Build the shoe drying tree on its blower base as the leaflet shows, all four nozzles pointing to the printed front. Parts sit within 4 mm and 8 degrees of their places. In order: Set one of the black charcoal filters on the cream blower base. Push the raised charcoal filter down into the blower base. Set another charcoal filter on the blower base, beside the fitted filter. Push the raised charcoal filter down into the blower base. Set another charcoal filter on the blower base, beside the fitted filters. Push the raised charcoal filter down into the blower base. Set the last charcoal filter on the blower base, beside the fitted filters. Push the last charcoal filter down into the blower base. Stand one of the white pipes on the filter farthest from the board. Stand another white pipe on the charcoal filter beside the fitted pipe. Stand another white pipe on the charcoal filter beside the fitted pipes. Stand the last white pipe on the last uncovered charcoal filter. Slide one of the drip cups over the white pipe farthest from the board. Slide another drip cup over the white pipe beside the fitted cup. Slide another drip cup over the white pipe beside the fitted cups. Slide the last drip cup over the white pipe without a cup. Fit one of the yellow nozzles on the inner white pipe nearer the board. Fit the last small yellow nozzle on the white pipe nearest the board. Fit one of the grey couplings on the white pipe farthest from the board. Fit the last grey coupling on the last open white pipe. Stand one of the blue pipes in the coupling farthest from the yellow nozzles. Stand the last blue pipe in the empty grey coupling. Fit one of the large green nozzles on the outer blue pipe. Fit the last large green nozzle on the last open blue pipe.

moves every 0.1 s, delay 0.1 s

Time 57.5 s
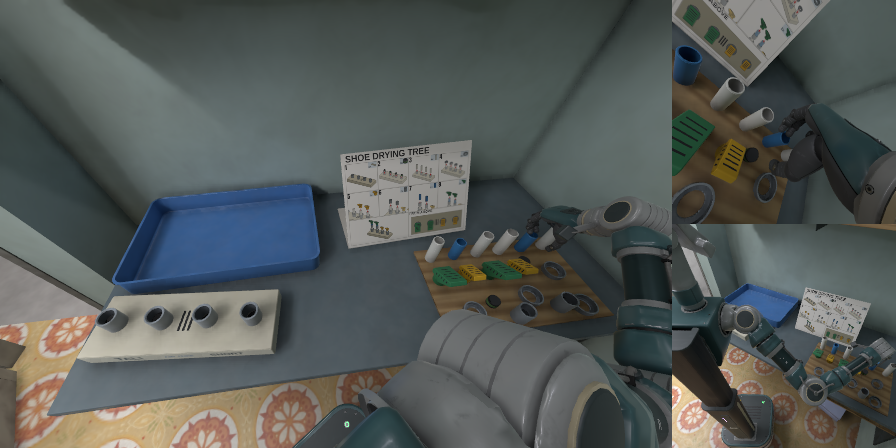C549 R640630350520598503484500599047t515516624i523578625m506578625r490540566l479539559e601596252 E463548

R499530499
R498524500
R498513500
hold
hold
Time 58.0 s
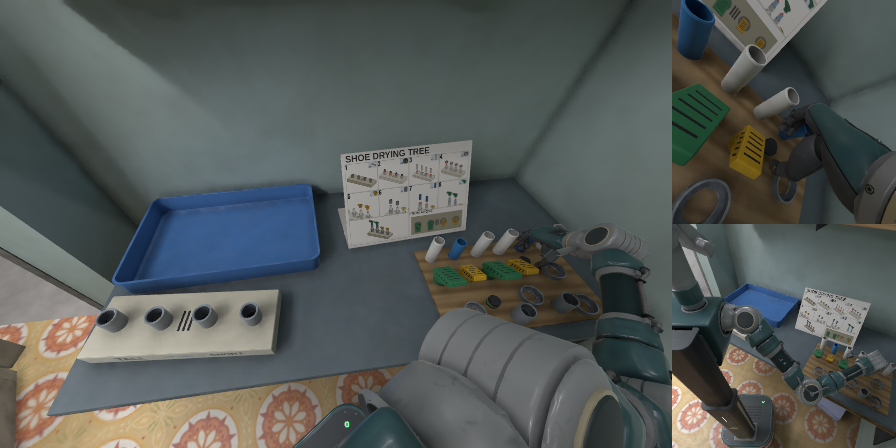C549 R641644349520598503484500599047t515516624i523578625m506578625r490540566l479539559e598601252 E463548

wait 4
R498499501
hold
hold
R498499500
hold
hold
R499509500
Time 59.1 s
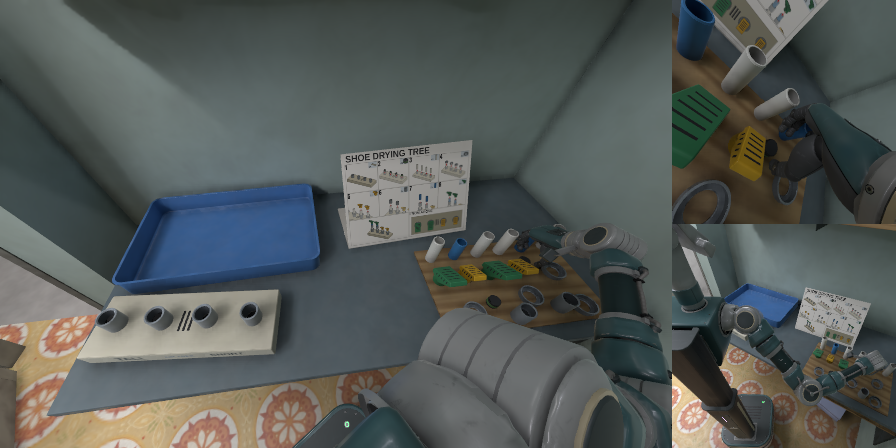C549 R641644349520598503484500599047t515516624i523578625m506578625r490540566l479539559e598601252 E463548

R499518501
R499521501
R499516500
R499509499
hold
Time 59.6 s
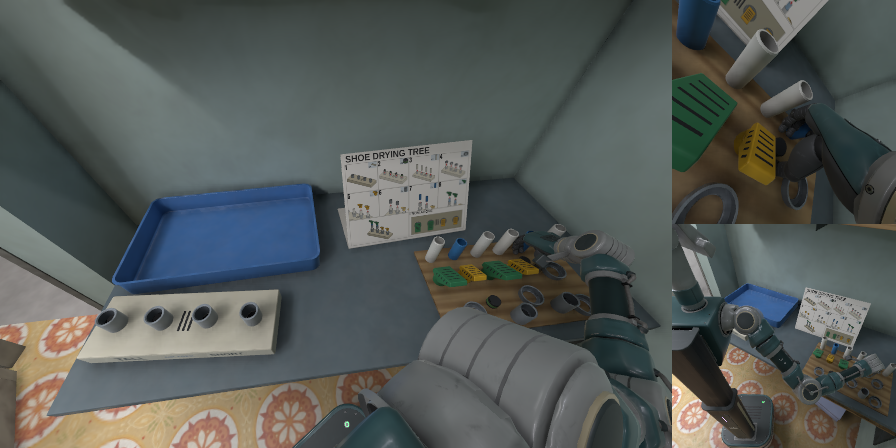C549 R641651349520598503484500599047t515516624i523578625m506578625r490540566l479539559e596604253 E463548

R498500500
hold
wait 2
Rt500505500i500496500m500495500
hold
Rt500505500i500496500
